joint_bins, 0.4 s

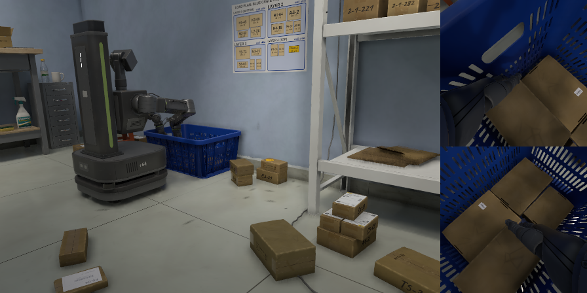R joints 83 2 -111 72 -101 56 -14, 537 114 166, 14 71 -68, 15 -70 -70, 31, tips 58 74 73, 28 114 89, 4 122 93, -18 114 89, -39 96 78. L joints 93 48 -124 92 -91 43 -50, 543 213 167, 10 -73 -68, -19 -69 70, 30, tips 57 -74 72, 27 -113 89, 5 -121 93, -18 -115 89, -39 -94 80. Torso joints 52. Base. Camera -997 -1664 673, 73 65 -22, 66 -75 -3

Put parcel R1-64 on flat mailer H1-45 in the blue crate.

153 136 144 146 144 150 129 98 128 128 128 128 128 128 128 128 128 128 128 128 128 128 128 156 140 137 145 142 158 126 97 128 128 128 128 128 128 128 128 128 128 128 128 128 128 128 128 128 128 128
